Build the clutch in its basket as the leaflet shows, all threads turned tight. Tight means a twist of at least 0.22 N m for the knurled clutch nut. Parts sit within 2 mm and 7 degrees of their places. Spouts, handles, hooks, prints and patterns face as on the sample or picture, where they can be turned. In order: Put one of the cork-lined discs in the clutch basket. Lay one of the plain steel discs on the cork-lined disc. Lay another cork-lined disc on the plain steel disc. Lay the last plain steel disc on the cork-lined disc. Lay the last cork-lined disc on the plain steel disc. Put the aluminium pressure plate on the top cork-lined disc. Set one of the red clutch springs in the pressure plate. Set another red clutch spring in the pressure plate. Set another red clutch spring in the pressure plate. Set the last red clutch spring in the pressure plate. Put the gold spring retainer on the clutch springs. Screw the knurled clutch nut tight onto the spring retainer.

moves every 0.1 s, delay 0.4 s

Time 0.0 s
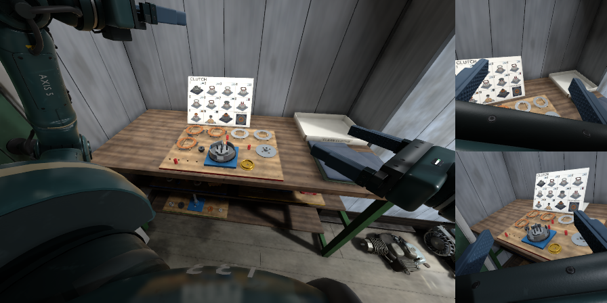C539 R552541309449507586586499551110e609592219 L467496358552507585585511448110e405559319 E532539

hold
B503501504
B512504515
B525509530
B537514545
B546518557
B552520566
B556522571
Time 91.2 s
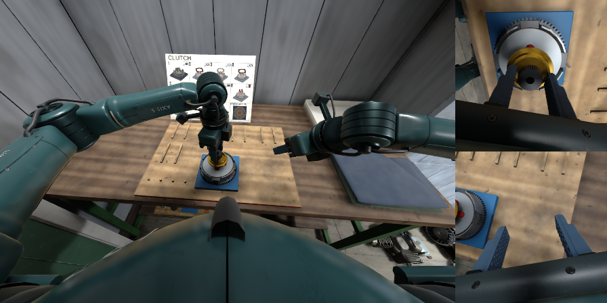C549 R546583327480581555594500533063e627540271 L493596330500600501522499597039e421551308 E500549

hold
hold
hold
L500500501500502500500
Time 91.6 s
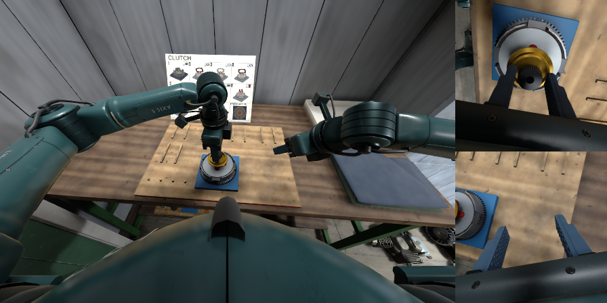C549 R546583327480581555594500533063e627540271 L493596330500600501512499599039e421551308 E500549

L500500501500512500500
L500500501500524500500
L500500501500538500500
L500500501500548500500
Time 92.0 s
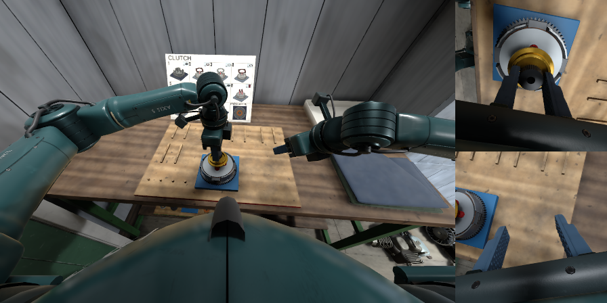C549 R546583327480581555594500533063e627540272 L493596330500600500512500599031e421551308 E500549

L500500501500552500500
L500500501501553500500
L500500500501553500500
L500500500500553500500
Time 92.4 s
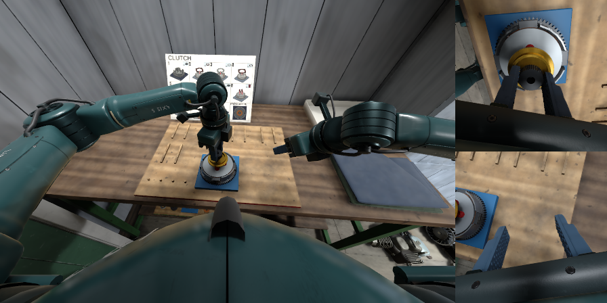C549 R546583327480581555594500533063e627540272 L493596330500600500544500590031e421550308 E500549

L500500500500553500500
L499500500500554500500
L499500500500554500500
L499500500500553500500
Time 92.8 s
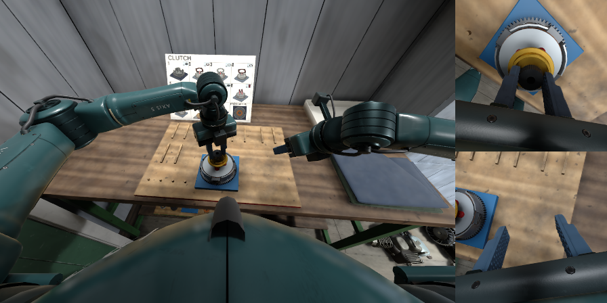C549 R546583327480581555594500533063e627540271 L493596330500600500594500533031e421549308 E500549

L499500500500553500500
L499500500500553500500
L498500500500553500500
L498500501500553500500
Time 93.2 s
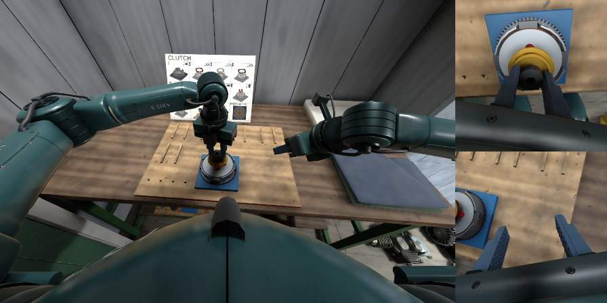C549 R546583327480581555594500533063e627540271 L493596330500600500590500456031e421547308 E500549

L498500501500553500500
L498501501500553500500
L498501501500553500500
L498501501500553500500
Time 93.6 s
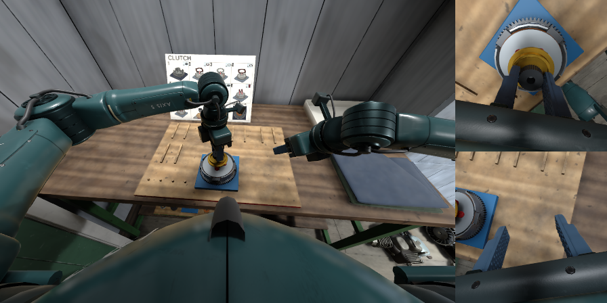C549 R546583327480581555594500533063e627540271 L493596330500600500533500406031e421546309 E500549

L498501502500553500500
L498501502500553500500
L498501502500553500500
L498501502500553500500
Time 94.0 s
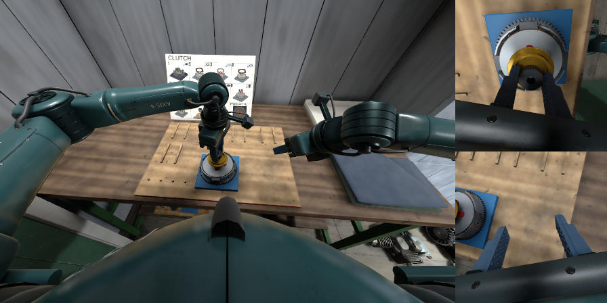C549 R546583327480581555594500533063e627540272 L493596329500600500465500406031e421545309 E500549

L498501502500553500500
L499501502500553500500
L499501502500553500500
L499501502500552500500
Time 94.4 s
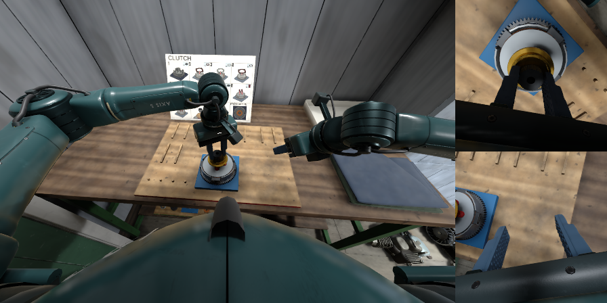C549 R546583327480581555594500533063e627540272 L493596329500600500405500468031e421544309 E500549

L499501502500553500500
L499501502500550500500
L500501502500531500500
L500501502500511500500
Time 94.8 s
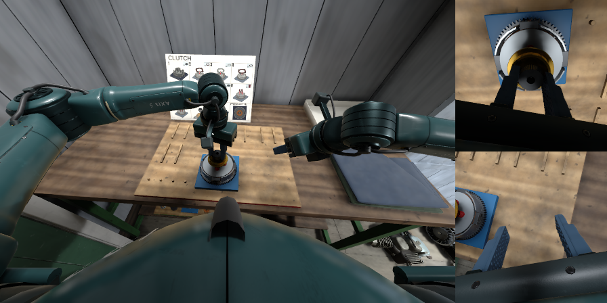C549 R546583327480581555594500533063e627540272 L493596329500600500410500544031e421543309 E500549

hold
hold
L500501502500500500510
L500501502500500500508
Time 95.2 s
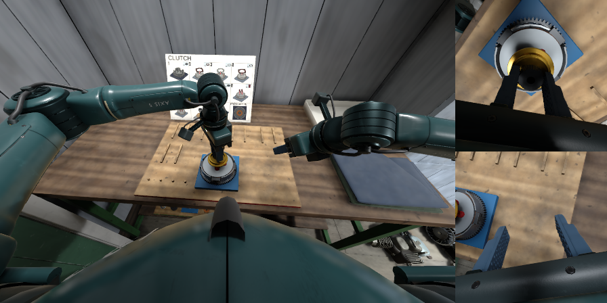C549 R546583327480581555594500533063e627540272 L493596329500600501454499589031e421543309 E500549

hold
L500500499
L500499499500497500500
L500500500500487500500
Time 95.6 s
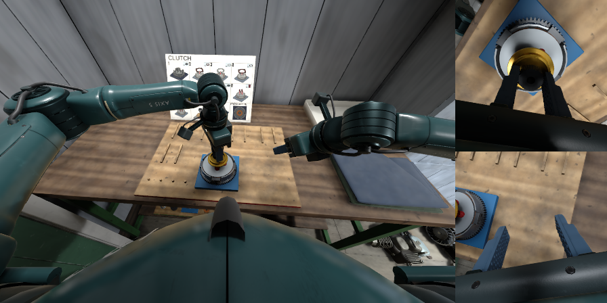C549 R546583327480581555594500533063e627540272 L493596330500600501458499591032e421543309 E500549

L500500500500475500500
L500500500500462500500
L500500500500453500500
L500500500500448500500
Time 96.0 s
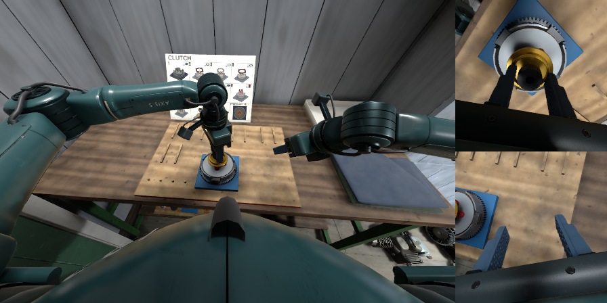C549 R546583327480581555594500533063e627540271 L493596330500600501456499590039e421543309 E500549

L500500500500447500500
L500500500500447500500e499497500
L500500500500447500500
L500500500500446500500
